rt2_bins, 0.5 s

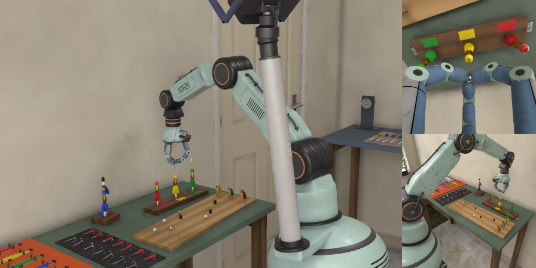R 581 -101 157, -1 0 -100, 67 74 0, 7, tips 0 -11 132, 10 6 132, -10 5 132. Base. Camera -676 1250 679, 62 -75 -22, -77 -63 -2

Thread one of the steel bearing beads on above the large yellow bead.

0 128 128 110 128 128 128 255 128 128 128 128 128 128 128 128 128 128 128 128
